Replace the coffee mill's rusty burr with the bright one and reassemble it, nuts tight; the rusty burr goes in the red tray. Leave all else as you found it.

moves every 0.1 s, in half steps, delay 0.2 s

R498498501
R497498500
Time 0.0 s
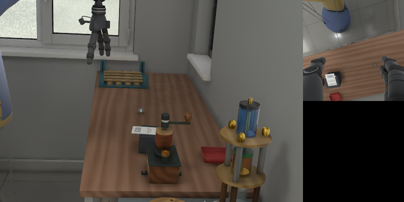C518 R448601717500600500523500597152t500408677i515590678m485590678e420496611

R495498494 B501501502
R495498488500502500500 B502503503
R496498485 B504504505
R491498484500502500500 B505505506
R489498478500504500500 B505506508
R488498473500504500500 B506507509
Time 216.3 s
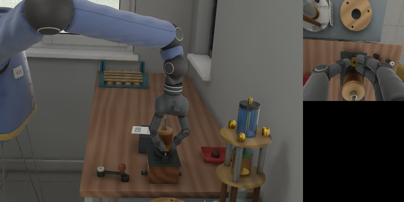C518 R523642588498600500400498490014t500480676i515516677m485517678e439530526

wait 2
R497502503
R496506501
R496510501
R497512503
R497510503
R498506501499500498500
R500502503
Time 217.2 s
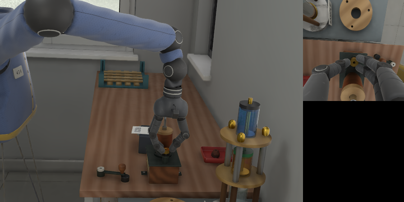C518 R523645588498600500400498490014t500480676i515516677m485517678e440532526

hold
hold
Rt500504499i500497499m500496499
R498498501t500501500i500499500m500499500
Rt500499500i500501500m500501500
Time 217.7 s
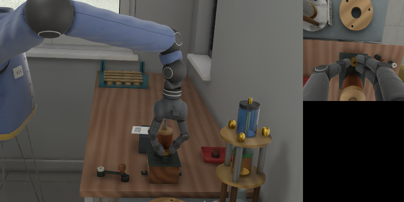C518 R523646588498600499400498490013t500480676i515516677m485517678e440532526

Rt500498500i500502500m500502500
Rt500497500i500504500m500504500
R498498504t500496500i500505500m500505500
R493496514500502497500t500490500i500512500m500511500
R487494522500500494500t500492500i500510500m500509500
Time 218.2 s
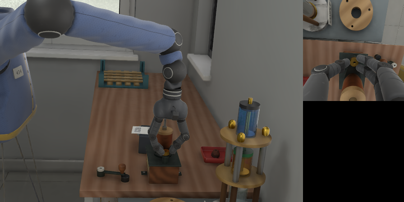C518 R523646588498600499400498490019t500477676i515519677m485520678e440532526

R478494527500500494500t500495500
R471496525
R476496502
R486498478
R489498459e476508478
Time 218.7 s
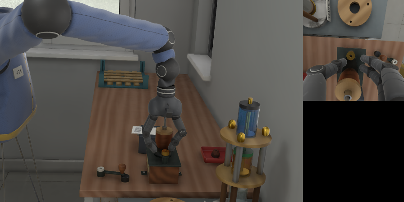C518 R518645593502600500400502491037t500469676i515529678m485529678e438532523

R484500450e472508474
R470504455e469514469
R460508471t500507499e472512474
R473506499t500507500e496510493
R496500529t500506500e520500514
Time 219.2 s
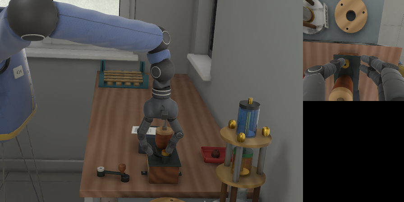C518 R514645583503600500400503491042t500465677i515530678m485529678e429534516

R508498546t500501500e530492527
R512498558t500494501
R526496549t500487503
R537500531t500484504
R524502501t500482505
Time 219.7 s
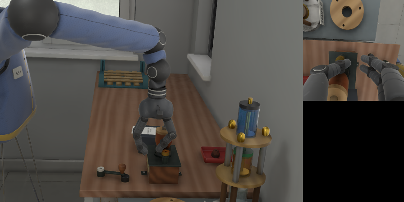C518 R513645591501600499400501491025t500481673i515530678m485529678e436532522

R501500476t500494501
R488494458t500501500
R484494453t500506499e471508472
R471498459t500511498
R460500474t500514498
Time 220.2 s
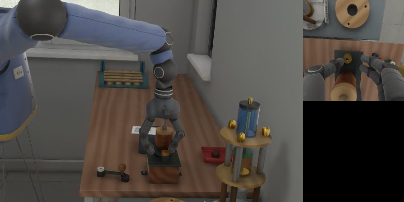C518 R517645587502600500400502491048t500458678i515530678m485529678e433533519

R471502503t500516497
R495500531t500511498
R508498546t500501500
R512496555t500494502
R524496547t500487503e536490533
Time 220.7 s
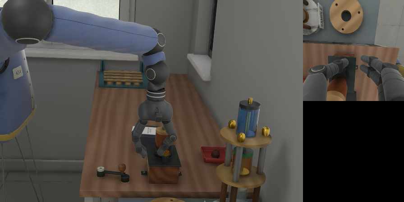C518 R512646585501600500400501492028t500479674i515530678m485529678e432533518

R537498531t500484504
R525500502t500482504
R502500475t500493502
R488496458t500501500
R484496453t500505499
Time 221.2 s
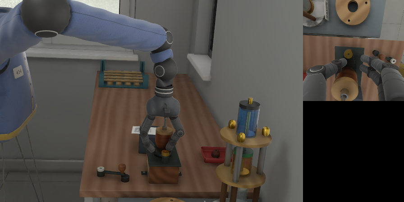C518 R518646592501600500400501491041t500466677i515530678m485529678e437532523

R471498459t500511498
R460500474t500514498e467506473
R471500503t500515497
R495498531t500511498
R508496546t500501500
